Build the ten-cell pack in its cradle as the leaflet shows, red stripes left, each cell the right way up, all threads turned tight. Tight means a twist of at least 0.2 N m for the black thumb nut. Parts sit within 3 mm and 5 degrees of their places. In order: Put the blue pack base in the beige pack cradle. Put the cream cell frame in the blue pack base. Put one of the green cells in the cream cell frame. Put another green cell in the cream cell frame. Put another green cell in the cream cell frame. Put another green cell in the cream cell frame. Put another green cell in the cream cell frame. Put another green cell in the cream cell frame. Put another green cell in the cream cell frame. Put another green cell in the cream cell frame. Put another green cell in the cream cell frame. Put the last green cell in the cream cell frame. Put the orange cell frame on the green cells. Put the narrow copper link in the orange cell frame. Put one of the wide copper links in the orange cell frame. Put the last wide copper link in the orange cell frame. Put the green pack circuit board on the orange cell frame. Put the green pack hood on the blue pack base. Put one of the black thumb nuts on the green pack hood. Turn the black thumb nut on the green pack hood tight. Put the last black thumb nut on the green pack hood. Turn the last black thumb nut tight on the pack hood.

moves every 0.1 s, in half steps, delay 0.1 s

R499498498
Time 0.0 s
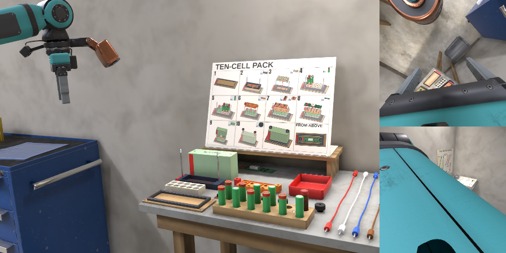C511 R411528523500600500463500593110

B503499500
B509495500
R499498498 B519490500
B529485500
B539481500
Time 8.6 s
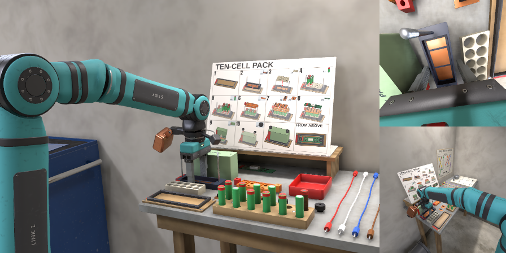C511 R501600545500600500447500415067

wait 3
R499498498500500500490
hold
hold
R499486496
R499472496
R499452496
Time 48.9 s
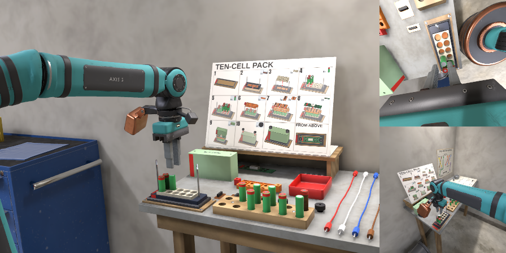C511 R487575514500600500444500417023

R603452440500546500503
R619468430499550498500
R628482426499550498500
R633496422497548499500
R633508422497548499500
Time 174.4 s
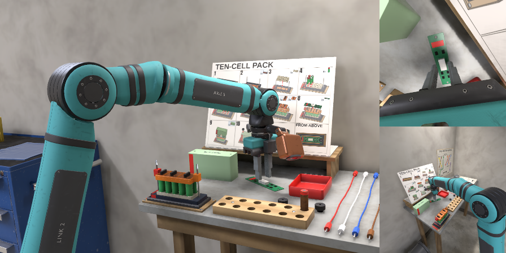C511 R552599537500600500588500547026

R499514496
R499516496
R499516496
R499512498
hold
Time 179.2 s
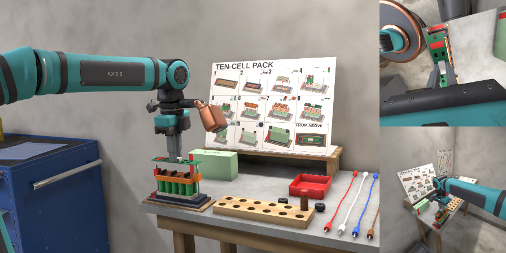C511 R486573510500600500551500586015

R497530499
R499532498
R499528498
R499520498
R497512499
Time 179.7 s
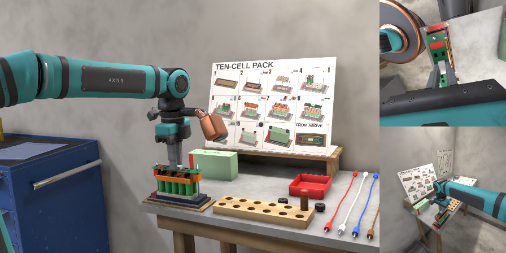C511 R486579510499600500551500586015

hold
hold
R497500499500500500500
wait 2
R500500500500500500510
R500500500500500500508
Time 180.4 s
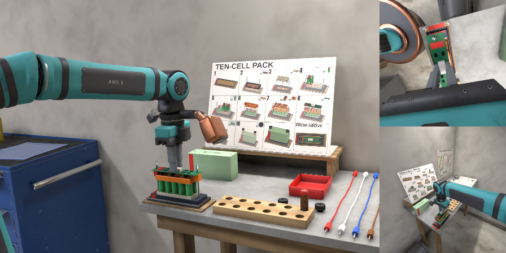C511 R486580510500600500551500586015

hold
hold
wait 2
R497488499
R497474499
R497458499
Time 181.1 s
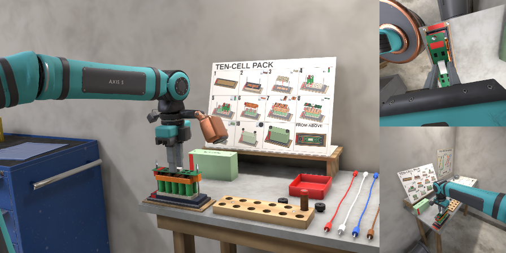C511 R486580510500600500551500586023

R501448502500500500505
R509454518
R521464539500500500509
R536478568
R551486590500500500508
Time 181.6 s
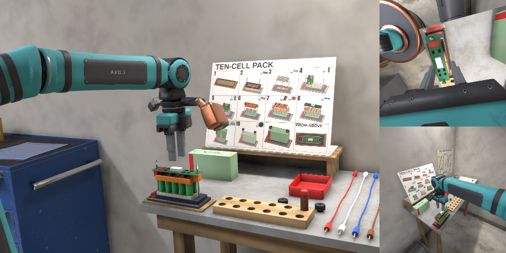C511 R489571515500600500551500586037

R560492608
R564498619500500500507
R566504623
R567508622502500499508
R567514620
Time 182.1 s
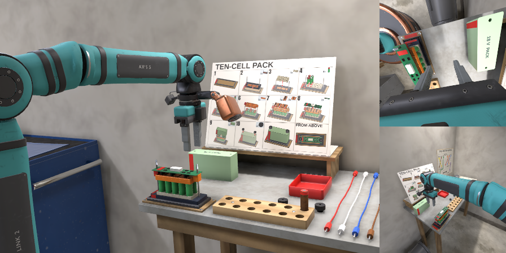C511 R502571538500600499551501586060

R566518618502500499508
R561528612
R554536597
R538538571
R523534543
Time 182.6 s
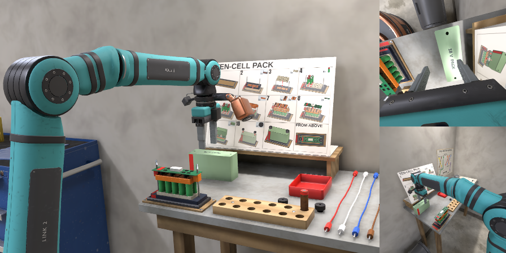C511 R512576558500600499551501586068

R512524519
hold
hold
hold
hold
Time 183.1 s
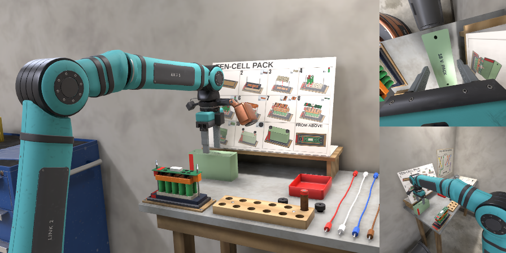C511 R515580562500600500551500586068

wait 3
R499496496
hold
hold
R499500498
R501506497
R501512497
R500518496
R499526496
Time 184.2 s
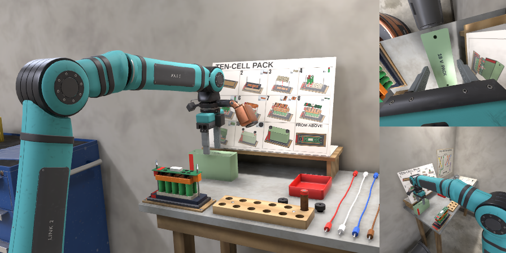C511 R515582562500600500551500586068

R499534496
R499532498
R499526498
R499516498
hold
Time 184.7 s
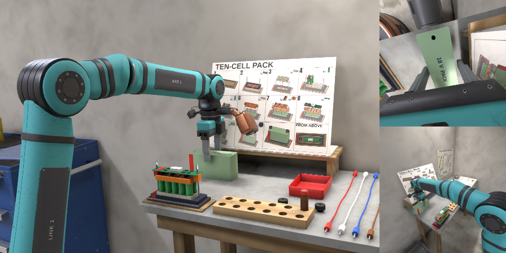C511 R515588562500600500551500586068

hold
hold
R497498497500500500484
hold
hold
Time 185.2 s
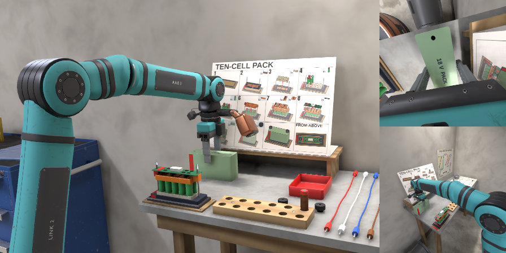C511 R515589562500600500551500586057

R499496498
hold
R499496498500500500493
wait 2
R499482498
R499464496
R494432489
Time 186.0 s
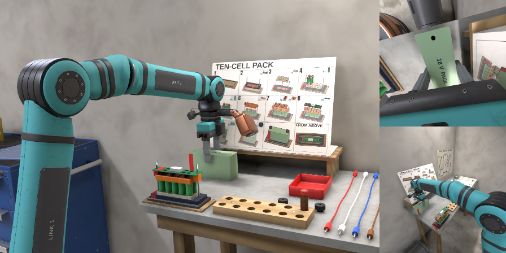C511 R515587562500600500551500586057

R487406477
R477388455
R464384432
R451392410
R440406392
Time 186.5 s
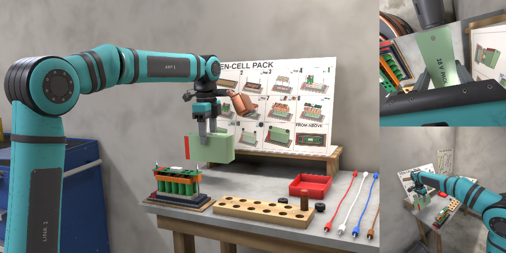C511 R511570555500600500551500586057

R433426380
R429442373
R426456367
R426468366
R427480369
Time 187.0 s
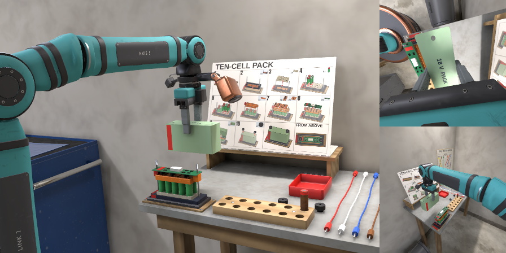C511 R497557529500600500551500586057

R433490378
R444500403
R461506431
R476506460
R488504481
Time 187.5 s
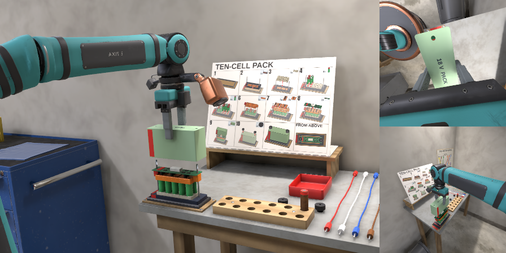C511 R488556512500600500551500586057

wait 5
R497498499
hold
hold
R497502499
R497506499
R498512501
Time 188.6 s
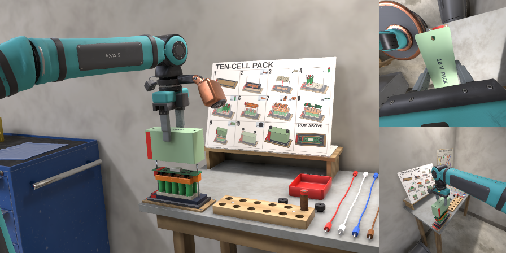C511 R487557510500600500551500586057

R498516501
R497522499
R497528499
R497532499
R499534498
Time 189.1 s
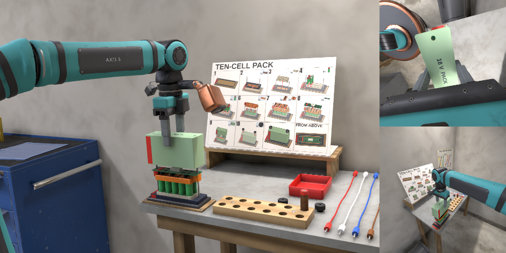C511 R486562510500600500551500586057

R499532498
R499530498
R497536499
R497544499
R497550499
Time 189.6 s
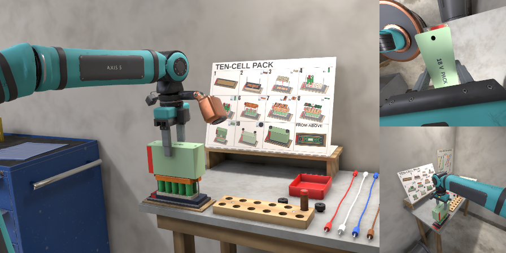C511 R487569510500600500551500586057

R497552499
R499546498
R499538498
R499532498
R497528499
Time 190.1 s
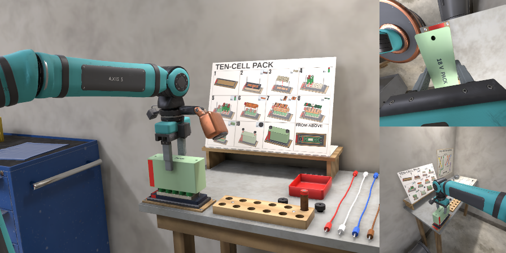C511 R487578510500600500551500586057

R497522499
R497516499
hold
hold
hold
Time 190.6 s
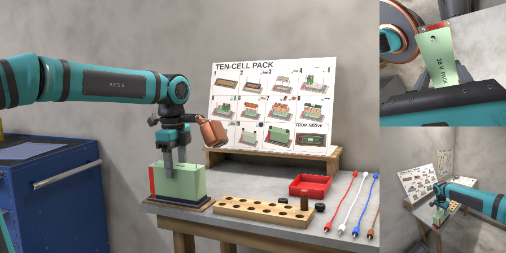C511 R486583510500600500551500586057

R499500498500500500510
R499500498500500500508
hold
hold
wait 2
R497484499
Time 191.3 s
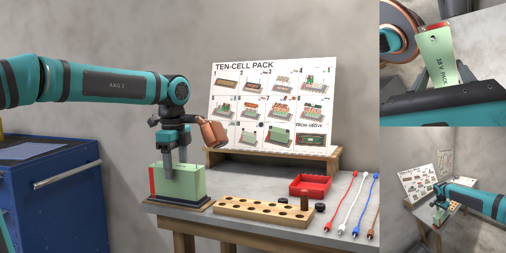C511 R487583510500600500551500586065

R497468499
R497438499
R499418498
R502416499500498500500
R507430497500494500497
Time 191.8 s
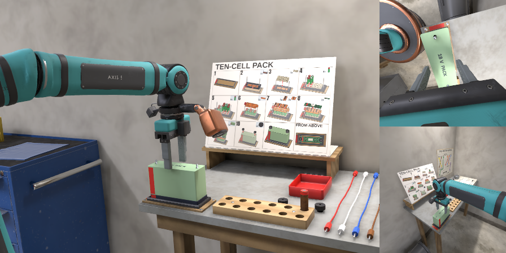C511 R486574510500600500551500586065

R521454492500484500500
R538472488500472500496
R551484483500460500500
R561492481500452500497
R569496478500450500500
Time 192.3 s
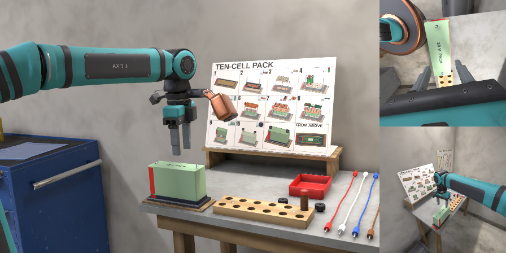C511 R494566508500600500534500594056

R574498476500448500500
R581502476500448500500
R586504474502448499495
R590506472501450497500
R594510471499450498497
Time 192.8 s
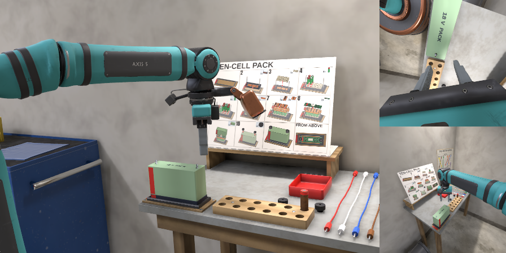C511 R508567505499600500502500600051

R596514470499448498500
R598518470500448500497
R598522470500448500500
R596526470500448500497
R592532472499448498500
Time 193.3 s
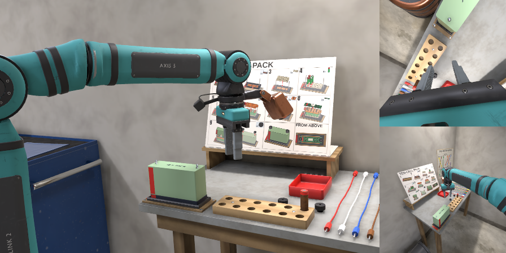C511 R529571499499600500464500593042

R588536473501448497500
R584540475501448497500
R579544477500448500495
R573554479500448500500
R567564479500450500500
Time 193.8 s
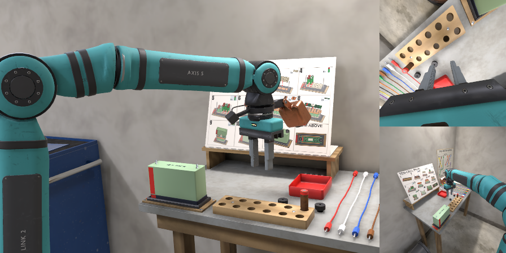C511 R546579494499600500434500575037

R558578483500456500500
R546586485500464500500
R531578491
R517558494499488498500
R505532496
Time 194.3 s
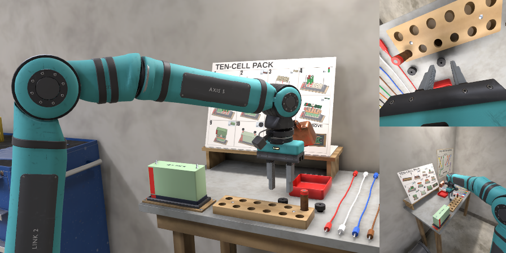C511 R555593492499600500419499558037

R499514498
hold
hold
hold
R500500500502506499500
R500502500502512499500
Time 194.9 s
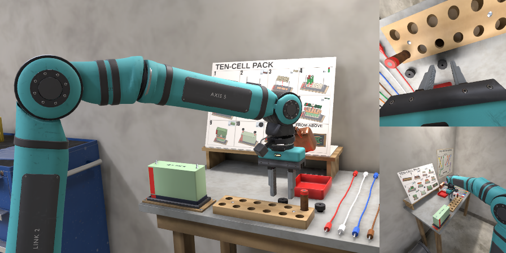C511 R555597492500600500419500558037

R500504500500520500500
R500506500500526500500
R500512500500522500500
R499516498500516500500
R499520498
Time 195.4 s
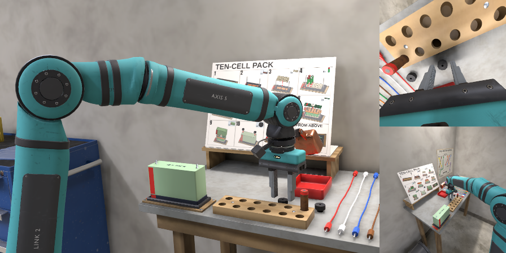C511 R556599492500600500427500569037

R497522499
hold
hold
hold
hold
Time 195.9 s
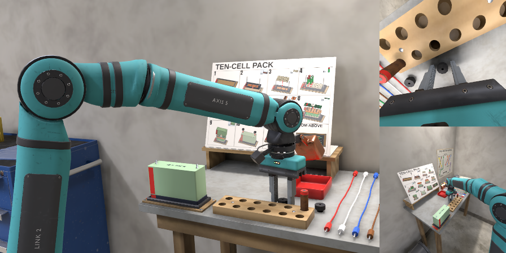C511 R556602492500600500428500570037

R500498500500500500480
hold
hold
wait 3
R497484499500500500490
R497468499500498500500
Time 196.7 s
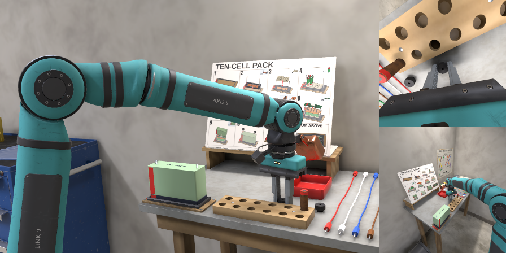C511 R556602492500600500428500570024

R491438499500492500500
R482416503500484500500
R470406505500472500500
R462410506500462500500
R454426509500454500500
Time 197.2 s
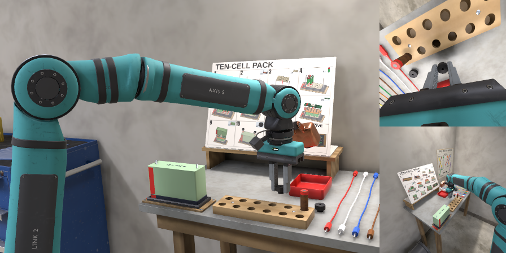C511 R553589492500600500422500562024

R452438508500450500500
R446446510500448500500
R443452509500448500500
R438458511501448502500
R436462511501448502500
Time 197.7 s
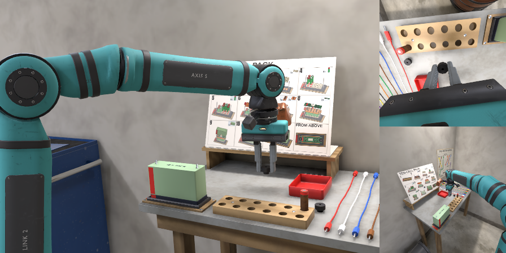C511 R544579494500600500407500536024

R432466513501448502500
R431470511500448500500
R430474512502448499500
R428476512502448499500
R428480512501448502500
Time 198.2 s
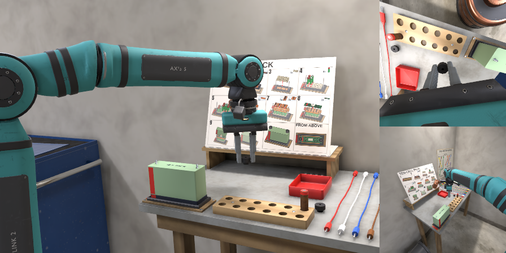C511 R530572496500600500400500497024

R430482512501448502500
R431486511501448502500
R431488511500448500500
R434490512500448500500
R438492511500448500500
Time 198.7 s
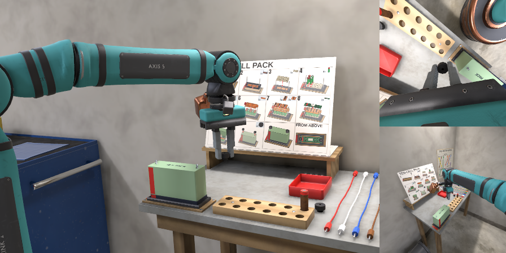C511 R517569499500600500408500462024

R441496509501450502500
R445498508501450502500
R448500509500450500500
R450502508500450500500
R458506507500456500500
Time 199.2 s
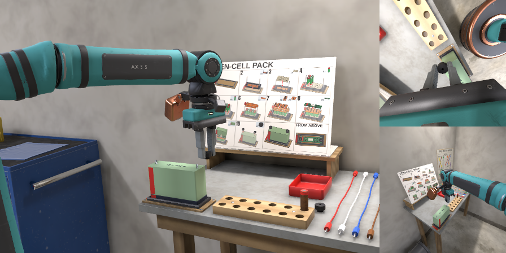C511 R506569501500600500426500432024

R467506504500466500500
R479506501
R489504500500490500500
hold
hold
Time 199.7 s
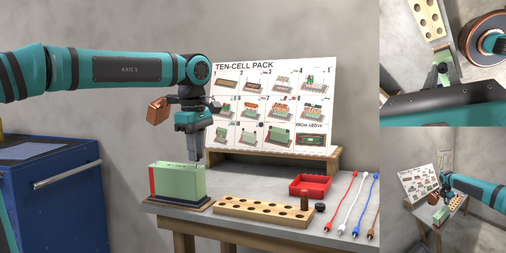C511 R501570502500600500440500420024

hold
R497502499
R500508500500502500500
R500514500500514500500
R500516500500526500500
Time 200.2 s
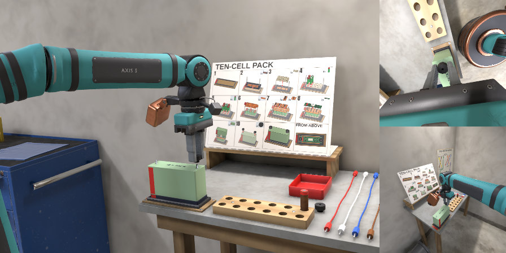C511 R501572502500600500439500421024

R497512499500526500500
hold
R497504499
hold
hold
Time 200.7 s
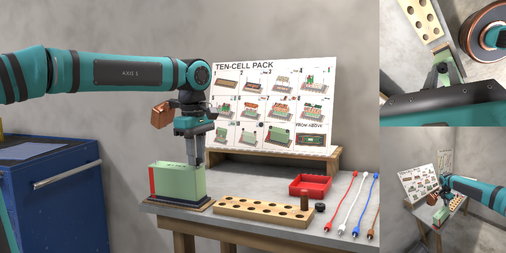C511 R501573502500600500430500428024

R499502498
R499506498
hold
R497504499500508500500
R497500499500544500500
R497500499500584500500
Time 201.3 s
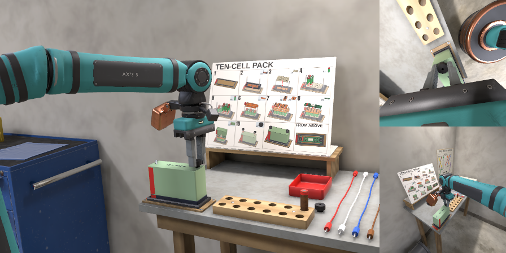C511 R501574502500600500430500429024

R497500499500618500500
R497500499500634500500
R497500499500640500500
R497500499500642500500
R497500499500644500500
